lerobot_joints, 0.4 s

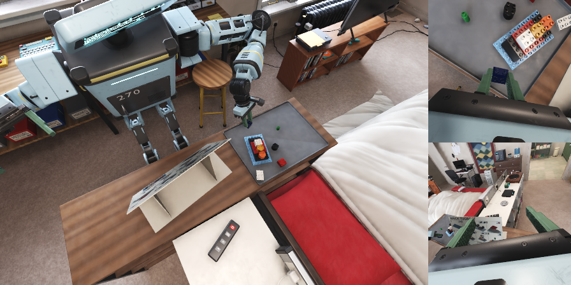R joints 57 79 20 141 -91 72 33, 387 -299 490, 86 39 -34, 42 -91 2, 110. L joints 107 89 -109 137 -130 70 81, 363 403 82, 34 15 -93, 39 -92 0, 30. Torso joints 444. Base. Camera 775 -24 896, -42 24 -87, 48 88 1
{"right_j1.pos": 56.7, "right_j2.pos": 78.5, "right_j3.pos": 19.9, "right_j4.pos": 140.9, "right_j5.pos": -90.7, "right_j6.pos": 72.4, "right_j7.pos": 32.9, "right_grip.pos": 100, "left_j1.pos": 107.5, "left_j2.pos": 88.6, "left_j3.pos": -108.9, "left_j4.pos": 137.4, "left_j5.pos": -130.1, "left_j6.pos": 69.9, "left_j7.pos": 81.2, "left_grip.pos": 28, "t1.pos": 444.3, "forward.pos": 0.0, "left.pos": 0.0, "turn_left.pos": 0.0}

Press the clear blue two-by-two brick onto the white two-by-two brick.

{"right_j1.pos": 56.7, "right_j2.pos": 78.6, "right_j3.pos": 19.8, "right_j4.pos": 140.9, "right_j5.pos": -90.7, "right_j6.pos": 72.4, "right_j7.pos": 32.9, "right_grip.pos": 100, "left_j1.pos": 110.8, "left_j2.pos": 89.5, "left_j3.pos": -103.4, "left_j4.pos": 133.3, "left_j5.pos": -118.5, "left_j6.pos": 66.3, "left_j7.pos": 56.6, "left_grip.pos": 0, "t1.pos": 444.2, "forward.pos": 0.0, "left.pos": -0.1, "turn_left.pos": 0.0}
